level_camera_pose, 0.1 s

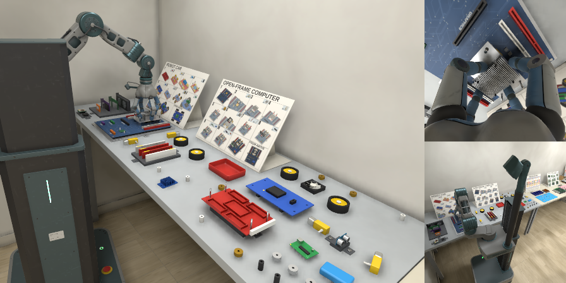R -306 504 1522, 0 100 0, 80 0 60, 54, tips 0 -35 158, 49 0 157, 0 38 157, -50 0 157. Base. Camera 558, 2 39 92, 100 -5 0
R423626630500600500580500560054t500500500i500500500m500500500r500500500 B500500500

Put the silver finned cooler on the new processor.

R423626630500600500580500560061t500495500i505500500m500505500r495500500
